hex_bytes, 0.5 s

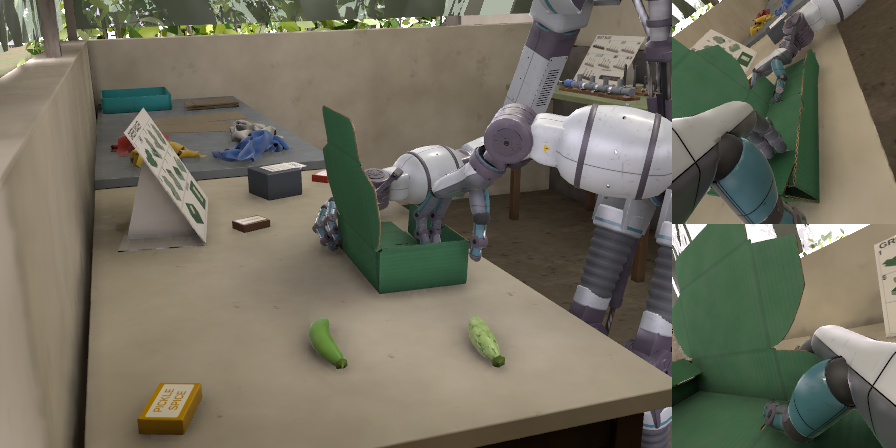R 14 489 1536, 10 54 -84, -86 -38 -35, 30, tips 33 40 151, 30 91 155, 6 90 154. L 207 429 1319, -9 99 -6, 66 2 -75, 84, tips 21 -7 153, 30 -109 154, 6 -113 154. Base. Camera 1285, -1 28 96, 100 3 0

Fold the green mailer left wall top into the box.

800800800800800800A2480080080080080080080080080074F7C681E8F38D0B6A6BC8027BD8008008438008048527FC800800800
